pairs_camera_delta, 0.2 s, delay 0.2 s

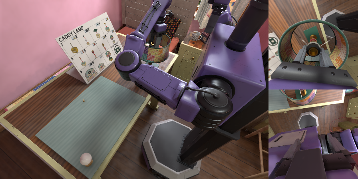R 328 -279 604, -5 64 77, 46 -67 59, 94. L 105 -248 765, -5 64 77, 44 70 -55, 45. Base. Camera 1436, 5 -64 -77

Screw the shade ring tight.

R: position x=+0 y=+0 z=+0 | L: position x=+0 y=+1 z=+1 rotation rx=-0.1 ry=+1.2 rz=+1.4 grip=+11 | base forward=+0 left=+0 turn_left=+0.0
